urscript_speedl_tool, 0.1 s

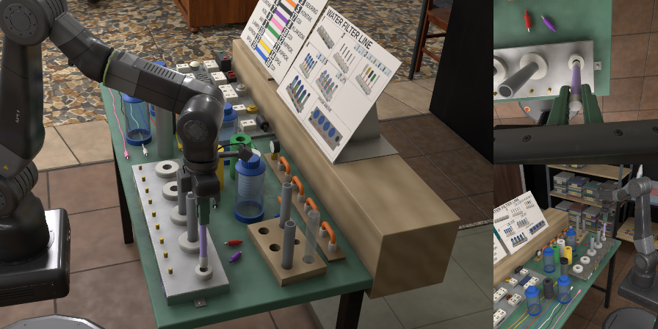R -74 759 935, 0 100 1, 30 1 -95, 15. Base. Camera 957, 1 56 83, 100 -2 0

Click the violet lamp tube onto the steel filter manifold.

speedl(in_tool([0.006, 0.000, 0.007, 0.02, -0.02, 0.09]), a=5)
rq_move(244)
set_base([0.000, 0.000, 0.00])
